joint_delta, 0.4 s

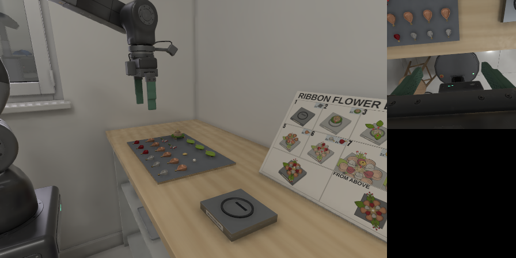R joints -15 11 97 0 73 15, 425 30 250, 0 0 -100, 0 -100 0, 110. Torso joints 416. Base. Camera 247 -601 346, 45 85 -27, 88 -47 -1

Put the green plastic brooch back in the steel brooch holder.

R500496491500514500500 T467 B500500500
